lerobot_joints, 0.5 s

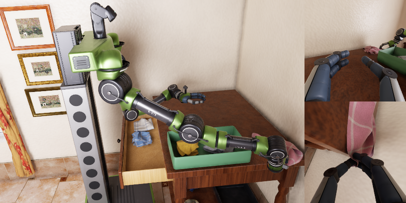R joints 25 57 31 17 -78 -61, 827 -416 772, 71 49 -50, 41 29 86, 0, tips 0 -6 146, 12 2 147, -12 5 147. L joints 10 4 109 86 -86 18, 612 103 891, 82 -57 2, -57 -82 -8, 30, tips 0 24 146, 12 -23 147, -12 -23 147. Torso joints 428. Base. Camera 115 -1173 1542, 12 89 -43, 99 -16 -5
{"right_j1.pos": 24.7, "right_j2.pos": 56.9, "right_j3.pos": 31.4, "right_j4.pos": 17.2, "right_j5.pos": -78.0, "right_j6.pos": -61.1, "right_grip.pos": 0, "right_thumb_x.pos": 0.0, "right_thumb_y.pos": -5.6, "right_thumb_z.pos": 146.0, "right_index_x.pos": 11.5, "right_index_y.pos": 2.4, "right_index_z.pos": 147.1, "right_middle_x.pos": -11.5, "right_middle_y.pos": 5.3, "right_middle_z.pos": 147.3, "left_j1.pos": 10.1, "left_j2.pos": 3.6, "left_j3.pos": 108.9, "left_j4.pos": 86.1, "left_j5.pos": -85.9, "left_j6.pos": 18.2, "left_grip.pos": 23, "left_thumb_x.pos": 0.0, "left_thumb_y.pos": 23.9, "left_thumb_z.pos": 145.7, "left_index_x.pos": 11.5, "left_index_y.pos": -22.6, "left_index_z.pos": 147.0, "left_middle_x.pos": -11.5, "left_middle_y.pos": -22.9, "left_middle_z.pos": 146.7, "t1.pos": 427.6, "forward.pos": 0.0, "left.pos": 0.0, "turn_left.pos": 0.0}

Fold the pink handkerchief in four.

{"right_j1.pos": 24.6, "right_j2.pos": 55.7, "right_j3.pos": 36.1, "right_j4.pos": 17.1, "right_j5.pos": -81.3, "right_j6.pos": -60.0, "right_grip.pos": 0, "right_thumb_x.pos": 0.0, "right_thumb_y.pos": 27.5, "right_thumb_z.pos": 123.6, "right_index_x.pos": 11.5, "right_index_y.pos": -24.1, "right_index_z.pos": 130.6, "right_middle_x.pos": -11.5, "right_middle_y.pos": -22.3, "right_middle_z.pos": 131.6, "left_j1.pos": 10.1, "left_j2.pos": 3.6, "left_j3.pos": 108.9, "left_j4.pos": 86.1, "left_j5.pos": -85.9, "left_j6.pos": 18.2, "left_grip.pos": 23, "left_thumb_x.pos": 0.0, "left_thumb_y.pos": 24.0, "left_thumb_z.pos": 145.7, "left_index_x.pos": 11.5, "left_index_y.pos": -22.7, "left_index_z.pos": 147.0, "left_middle_x.pos": -11.5, "left_middle_y.pos": -23.0, "left_middle_z.pos": 146.6, "t1.pos": 427.7, "forward.pos": 0.0, "left.pos": 0.0, "turn_left.pos": 0.0}
